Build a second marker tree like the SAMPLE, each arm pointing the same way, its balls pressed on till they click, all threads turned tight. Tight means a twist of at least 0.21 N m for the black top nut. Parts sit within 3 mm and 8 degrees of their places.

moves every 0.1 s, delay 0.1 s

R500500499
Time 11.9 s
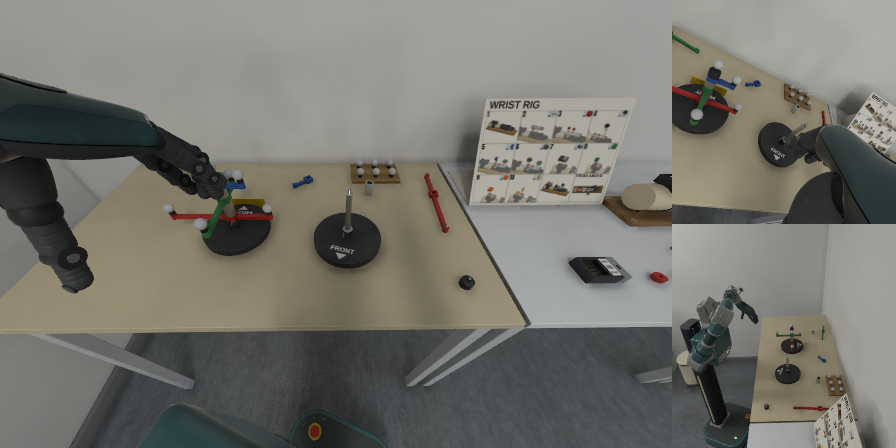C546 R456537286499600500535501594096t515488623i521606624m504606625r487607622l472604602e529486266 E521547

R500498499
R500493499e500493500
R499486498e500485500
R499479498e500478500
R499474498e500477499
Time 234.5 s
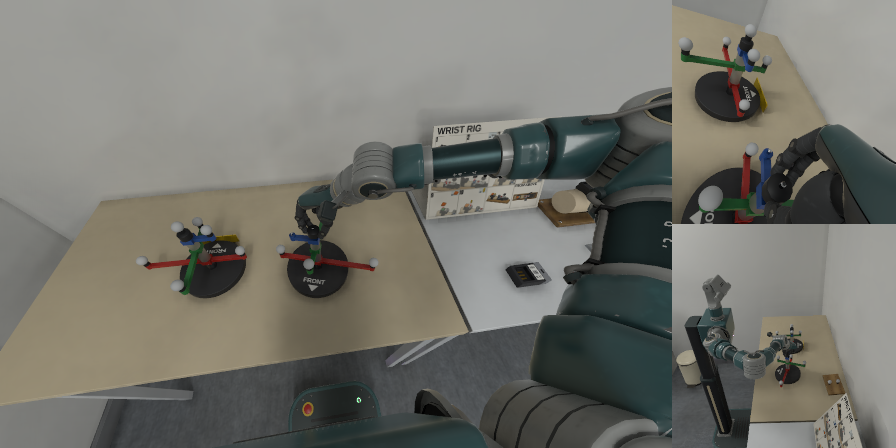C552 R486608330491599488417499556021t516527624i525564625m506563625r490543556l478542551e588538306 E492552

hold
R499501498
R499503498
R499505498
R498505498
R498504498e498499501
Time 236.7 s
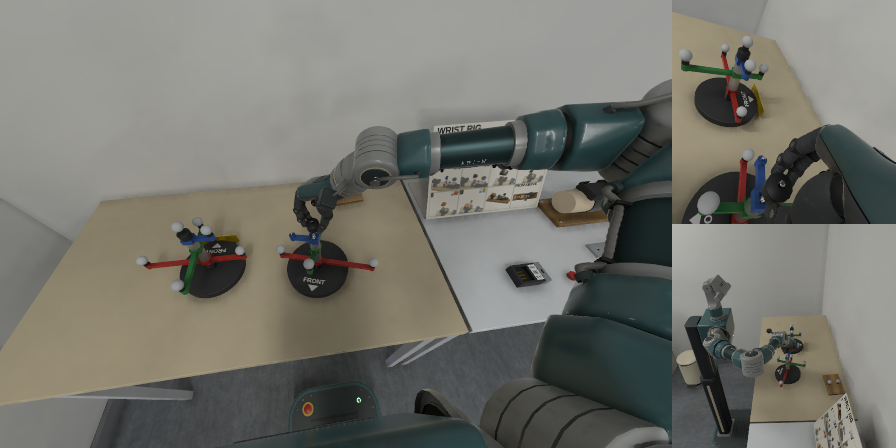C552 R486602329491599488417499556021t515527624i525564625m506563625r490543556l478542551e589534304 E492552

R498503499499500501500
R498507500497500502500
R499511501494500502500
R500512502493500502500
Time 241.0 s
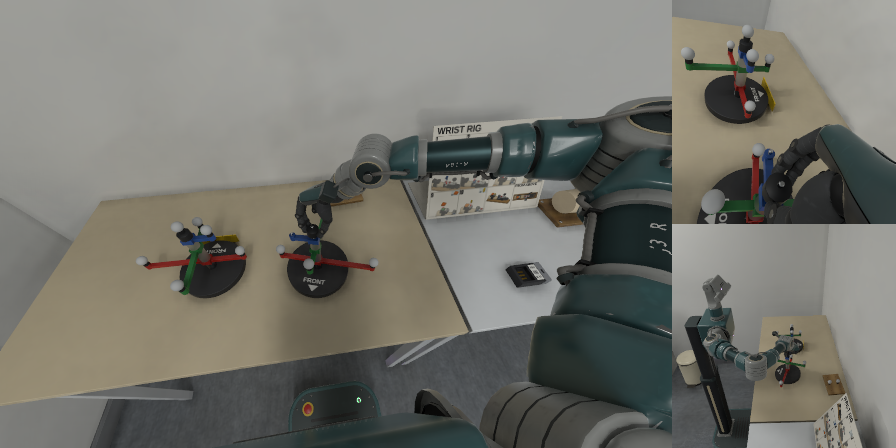C552 R486609330489596474417506556021t516527624i524564625m506563625r490543556l478542551e587541307 E492552

hold
R499500498
hold
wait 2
R500500498t500510497
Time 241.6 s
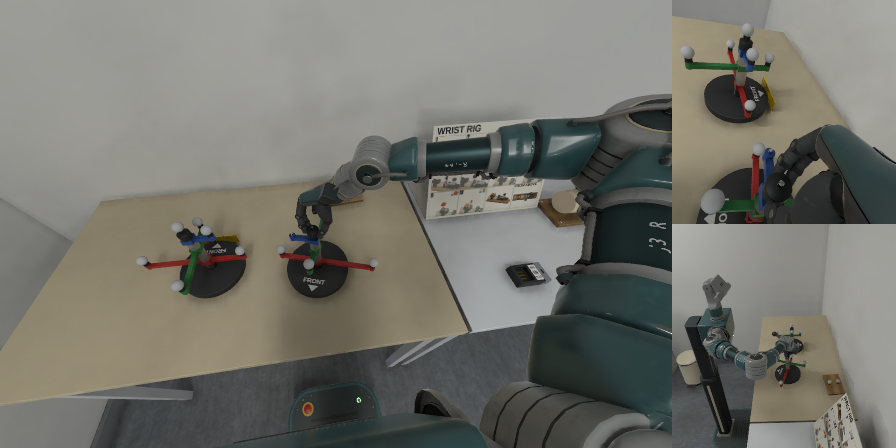C552 R486610330489596474417506556021t516527624i524564625m506563625r490543556l478542551e587540307 E492552

R500501498
R500502498
R499503499
R499503499
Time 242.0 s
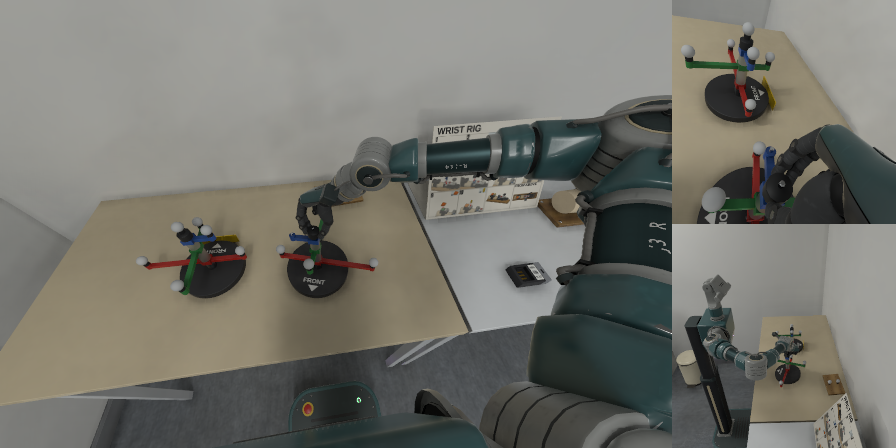C552 R486610330489596474417506556021t515527624i524564625m506563625r490543556l478542551e587540307 E492552

R499503499
R499503499
R499503499
R499504498
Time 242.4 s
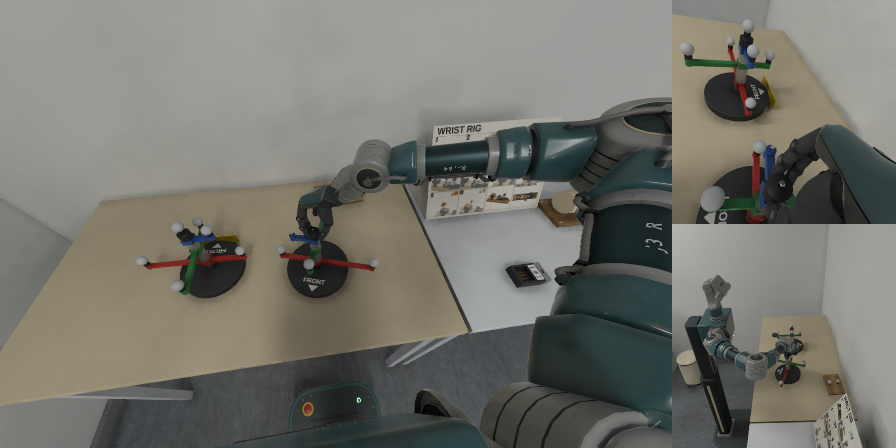C552 R486612330489596474417506556021t515527624i524564625m506563625r490543556l478542551e587541307 E492552

Rt502512498
R499500499t503514497i499491497m499497499
hold
hold
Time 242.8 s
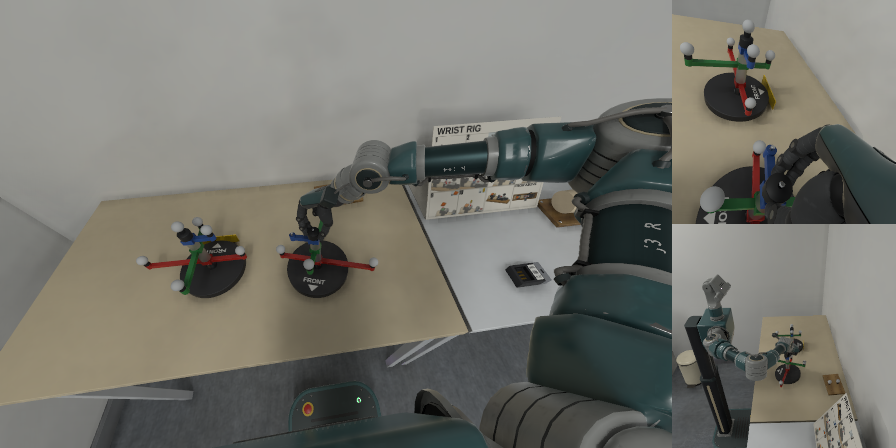C552 R486612331489596474417506556021t515527624i524564625m506563625r490543556l478542551e587541308 E492552

hold
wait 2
R499500498t501509498i499494498m500498500
Rt500502500i500499500m500499500
Rt500499500i500501500m500501500
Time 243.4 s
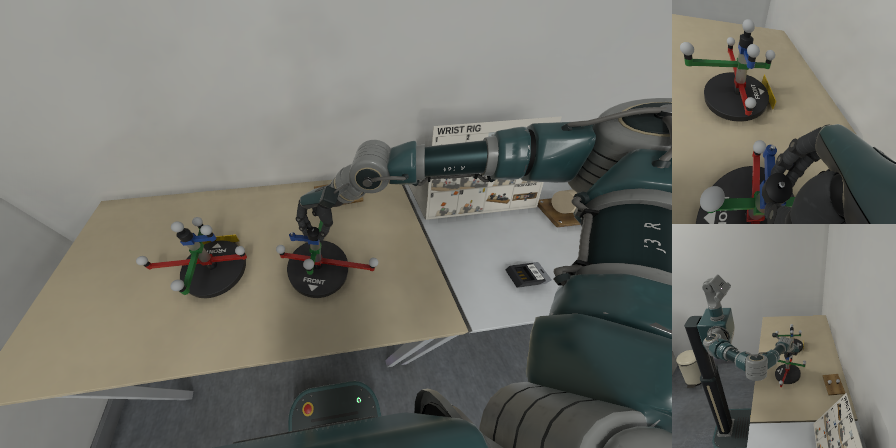C552 R486612331489596474417506556021t515527624i524564625m506562624r490543556l478542551e587541308 E492552

Rt500499500i500501500m500502500
Rt500498500i500502500m500503500
Rt500498500i500502500m500503500
Rt500494500i500507500m500508500r500499502l500499501
Rt500496500i499506500m500510501r500496504l501498505
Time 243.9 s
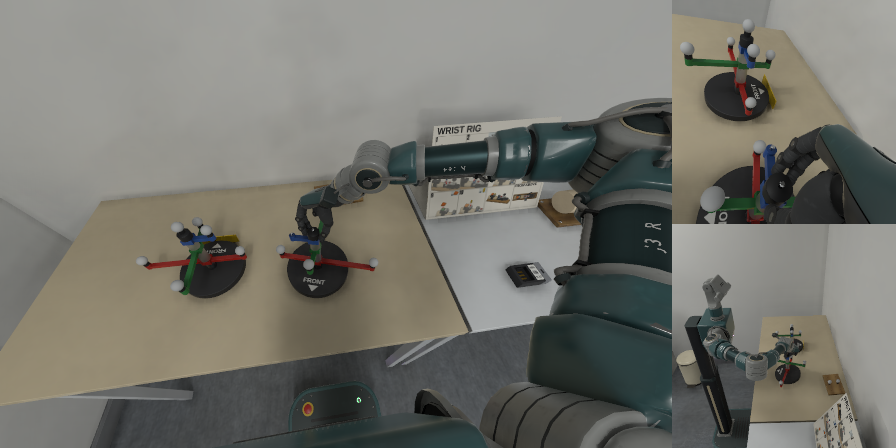C552 R486612330489596474417506556026t515524624i525566625m506565624r490543556l478542551e587541307 E492552

Rm501509501r500499505l500499503
Rm501503501r500499503l501499505
Rm500499500r500501504l500499504
Rm500498500r500500504
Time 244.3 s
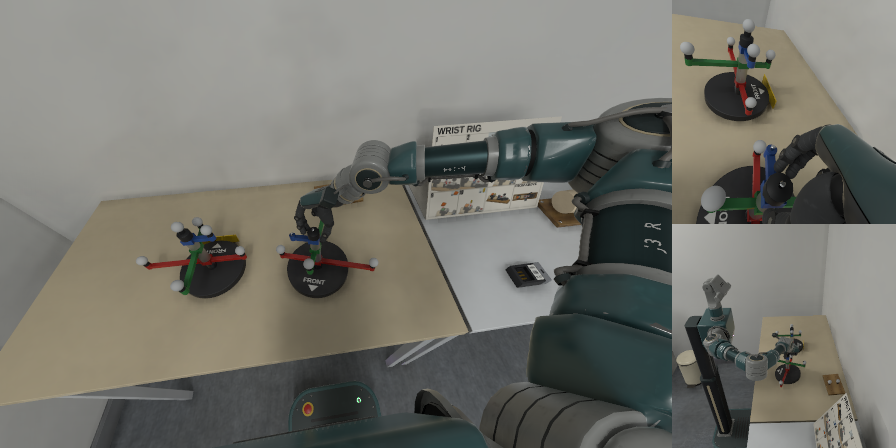C552 R486612330489596474417506556038t514520624i524572625m506575625r490541560l478540555e587541307 E492552

R499499498501500499500l500499502
R499498498504500498500r500500502
R499498497507500497500l501500501
R498497495511500496500r500499501
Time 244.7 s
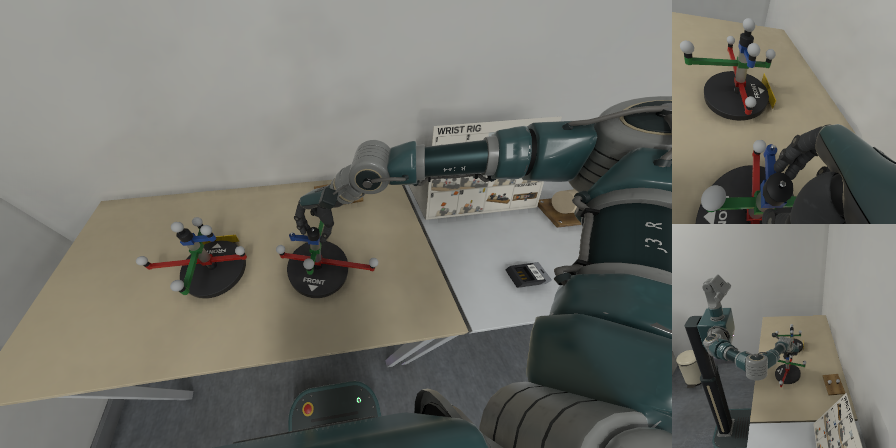C552 R486612330490596476417506556037t514520624i524572625m506573625r490541564l478539559e586541307 E492552

R498497494514500494500r500499501
R498497494515499493500
R498497495513499494500
R498498497508500497500
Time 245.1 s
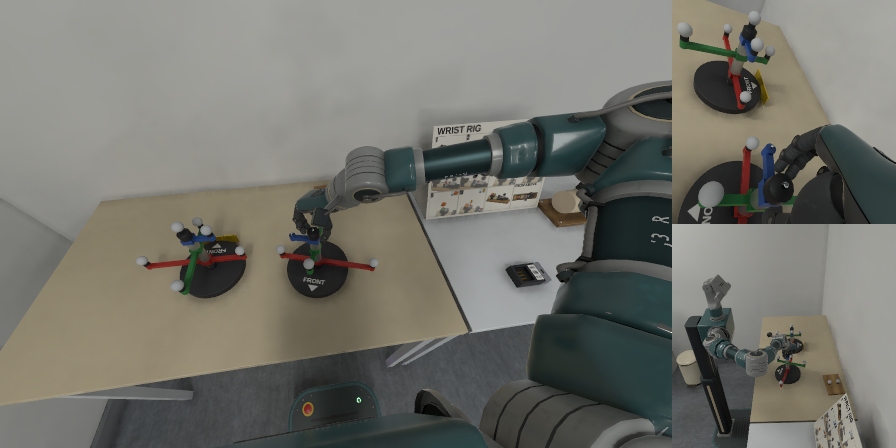C552 R486611330497600493417502556037t514520624i524572625m506573625r490540566l479539559e585537308 E492552

hold
hold
Rt501501500i500499500m500499500
Rt501505500i500495500m500495500
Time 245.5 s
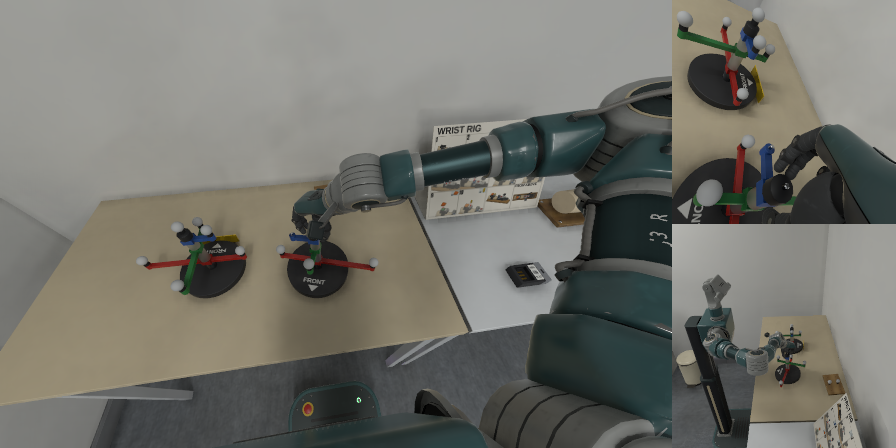C552 R486610329500600500417500556037t514520624i524572625m506573625r490540566l479539559e584536308 E492552

R499500498500501500500m500495500
Rt500505500i500495500m500495500
R499500499500502500500t500504500i500495500m500495500
R499500499501504500500t500504500i500495500m500495500
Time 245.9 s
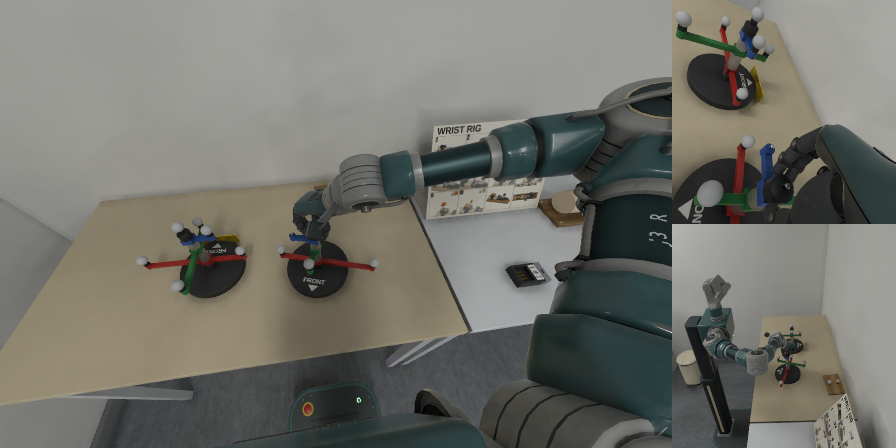C552 R486610329500600499418500557027t515526624i524567625m506567625r490540566l479539559e584537308 E492552

R499500499501513500500t500504500i500501500m500499500
R499500498500524500500t500506499i499497499m500498499e492501506
R499500498499539500500t501512497i499494498m500495497r500500497l500500498
R499500499500550500500t503516495i499490497m500491496
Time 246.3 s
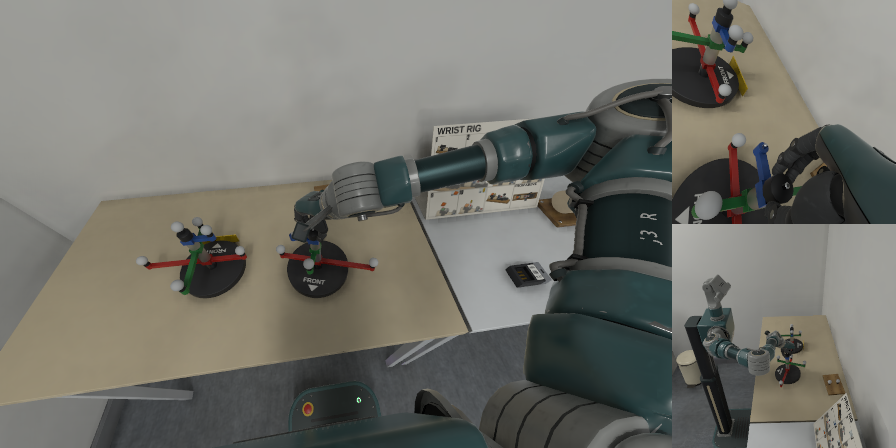C552 R486610329500600499433500575024t514528625i524566626m506566626r490540566l479539559e582537310 E492552

R499499499501557500500r500500497l501500497
R499499499501560500500t503516495i498490497m499491497r500500497e444500522
R499499499500562499500l501501498
R499499498500562499500r500500497l500500498e440496514
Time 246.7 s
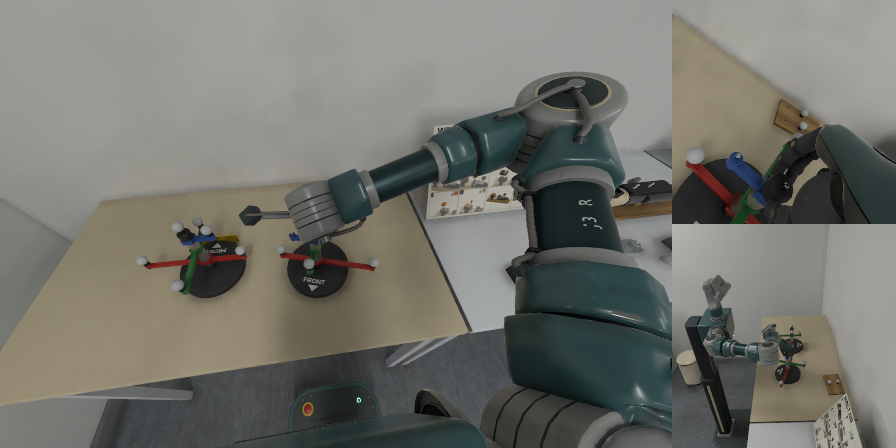C552 R486611329499600500506501600022t515528624i524565625m506564625r490540562l479539556e566539318 E492552

R500499498500562499500e440476505
R501499498501562499500t502517495r500501497l500500498e447473500
R501498498500563499500e458487499
R501499498500562500500i499491498m500494498r500501498l500501498e471498500
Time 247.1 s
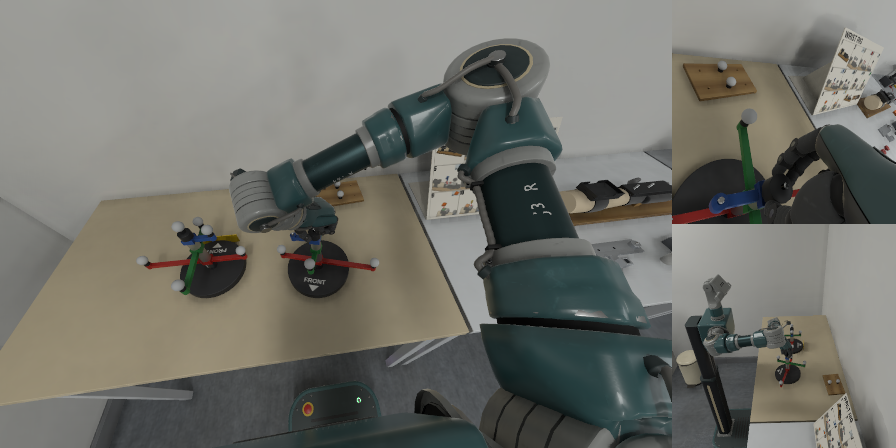C552 R487611329500600500579500561021t516528624i524565625m506563625r490540559l479540554e544532321 E492552

R501499498500562500500e481504501
R501499498500562500500
R501499497500562500500t501518495r499501499l500501499
R501499497500562501500e508513503
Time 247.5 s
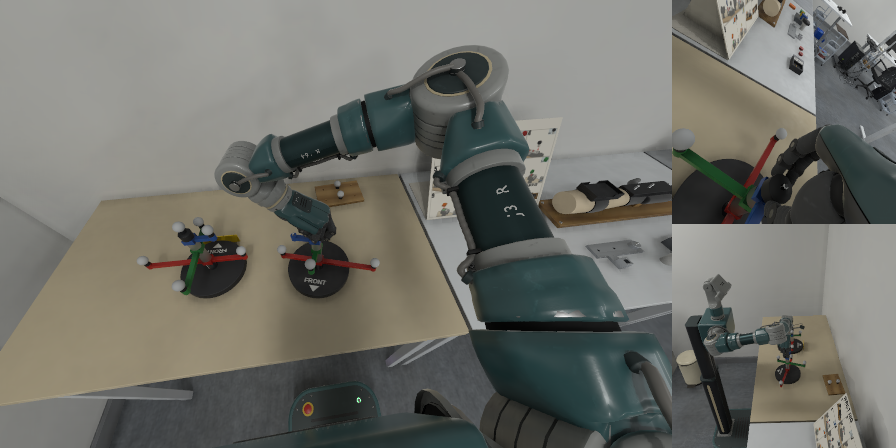C552 R487611329500600500598500480021t516527624i524564625m506563625r490541557l479540552e535534321 E492552

R501499497500562501500
R501499497500562501500r500502499l500501499
R501499497500562501500
R501499497500562501500
